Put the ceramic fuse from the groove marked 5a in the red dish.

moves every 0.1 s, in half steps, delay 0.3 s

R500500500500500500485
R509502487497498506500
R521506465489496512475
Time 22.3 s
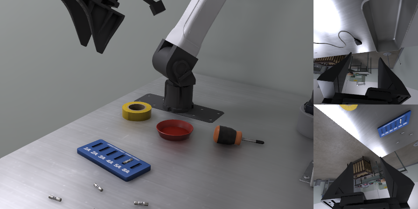C522 R472558449466589471557495418075 L610563334459588477544497410075

R534514441484494519500
R541520425479494526484
R546528413478492530500
R549534408475492532485
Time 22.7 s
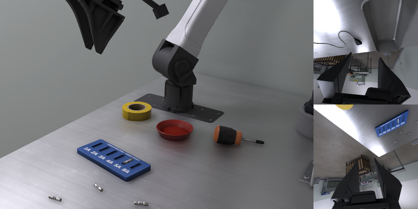C522 R475559444461585466559495420045 L610563334459588477544497410075

R551542406478490530500
R551550406480490529500
R549558416483490523500
R542562431488490518500
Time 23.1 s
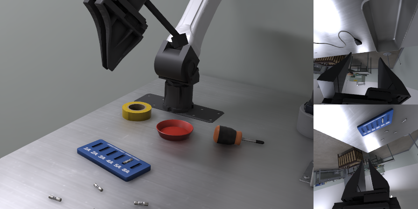C522 R484565426448570451566496425014 L610563334459588477544497410075

R533560447493492513500
R526556460498492510500
R515542476499494506500
R508526489
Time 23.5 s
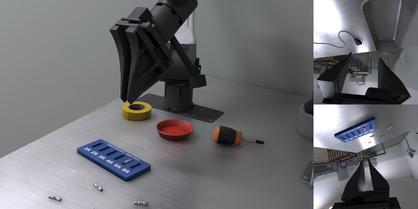C522 R491575414445560443571498430014 L610563334459588477544497410075

hold
R500504500
hold
R498512500506500499500
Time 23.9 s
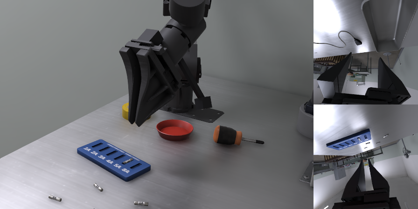C522 R492579412445559441573499431014 L610563334459588477544497410075

R494526497515498497500
R491540494524494492500
R485546491529494489500
R486548487527494489500
R491548486518496491500
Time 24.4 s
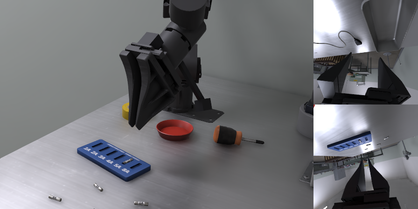C522 R492582412446564445573503432014 L610563334459588477544497410075

R496546489511496496500
R498538491
R498532498
R501528504
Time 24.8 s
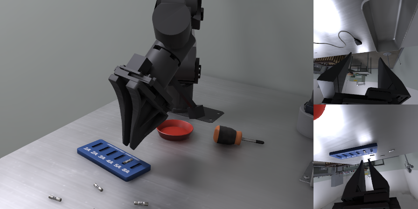C522 R490591411451574454575509435014 L610563334459588477544497410075

R500522508
R500522512
hold
R504522519
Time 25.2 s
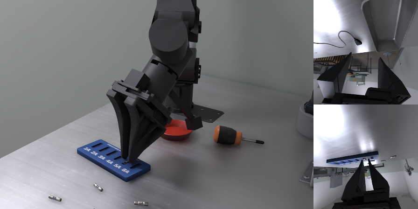C522 R489594409451573452576508435014 L610563334459588477544497410075

R506522522511500496492
hold
R504522523
R506522524511498496497
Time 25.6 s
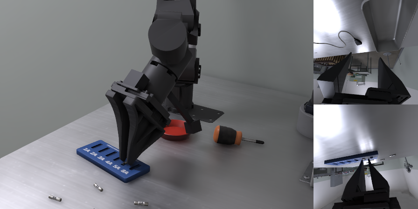C522 R489595408451572451576507435014 L610563334459588477544497410075

hold
hold
hold
hold
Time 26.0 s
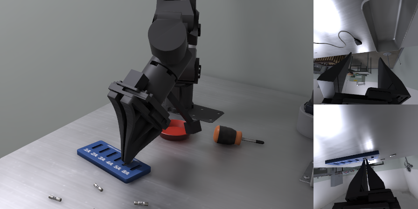C522 R489595408451572451575507435003 L610563334459588477544497410075

R506508520
R506492520
R513468529514498492500
R518450532512496492500
R512452523507498493500
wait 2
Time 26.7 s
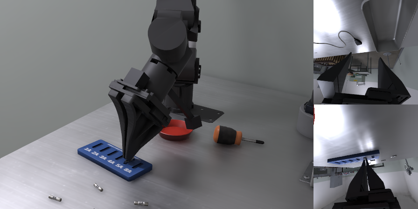C522 R491591413453576455577510436003 L610563334459588477544497410075

hold
R502496498
R506494501
R518484522503498496500
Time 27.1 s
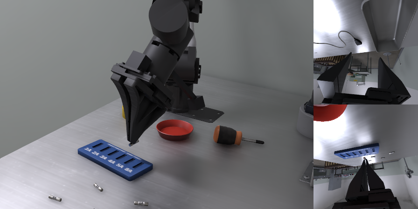C522 R491588414454578457577510437003 L610563334459588477544497410075

R534474545507496493500
R553474572512494490500
R564482590515494487500
R569496593515494487500
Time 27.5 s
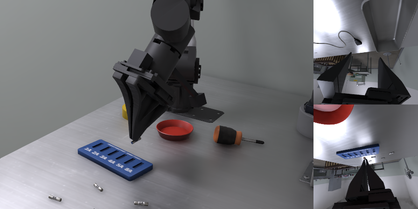C522 R494586418456579458578510438003 L610563334459588477544497410075

R567510586514496489500
R555526574514496489500
R539532561514496491500
R523524541
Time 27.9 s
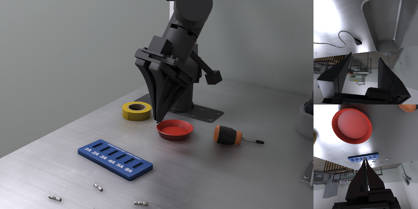C522 R506585434465586463581509442003 L610563334459588477544497410075

hold
R504506509
R501504504
R501506504
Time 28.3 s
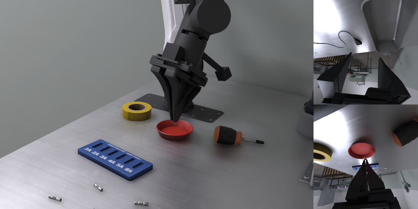C522 R510588440468589467582509444003 L610563334459588477544497410075

R502514509
R502524511502502498500
R500528510
R501528506
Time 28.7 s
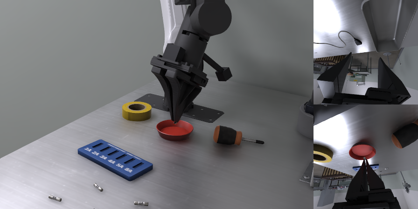C522 R510589441468589467582509444003 L610563334459588477544497410075

R502524502
R500520502
R500512500500500498500
R502510502
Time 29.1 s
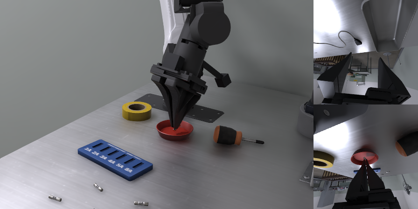C522 R510594442468589468582509444003 L610563334459588477544497410075

hold
hold
R501510504502500498514
R501508504
hold
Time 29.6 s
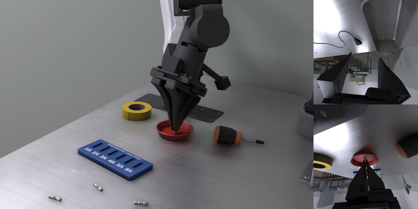C522 R510594441468589468582509444003 L610563334459588477544497410075

hold
R501498506
R501482506502500500500
R502458509502500500540
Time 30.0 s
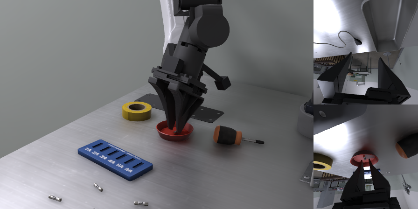C522 R510594441469589468582509444017 L610563334459588477544497410075

R507428505500500500540
R514412511498500500536
R520408520
R523418529
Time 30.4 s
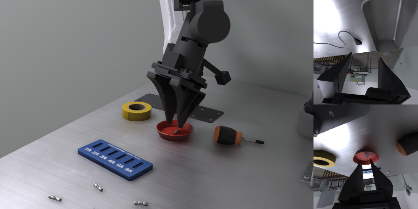C522 R510588443469590469582510444047 L610563334459588477544497410075

R523432529
R518454524
R509472514
hold
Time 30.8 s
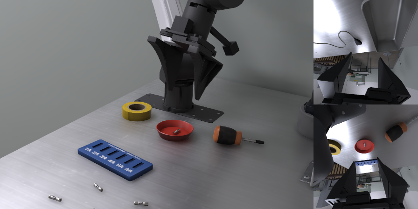C522 R514574447469590469583510445060 L610563334459588477544497410075

hold
hold
hold
hold
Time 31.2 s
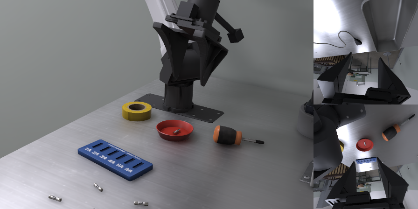C522 R515571449469590469583509445060 L610563334459588477544497410075

hold
hold
hold
hold
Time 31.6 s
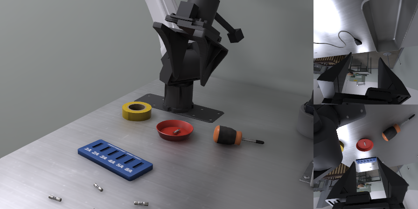C522 R515571449469590469583509445060 L610563334459588477544497410075

hold
hold
hold
hold
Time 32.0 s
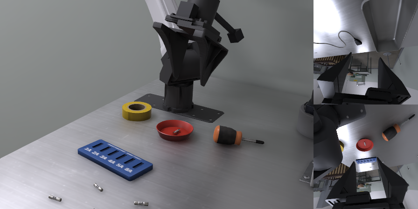C522 R515571449469590469583509445060 L610563334459588477544497410075

done
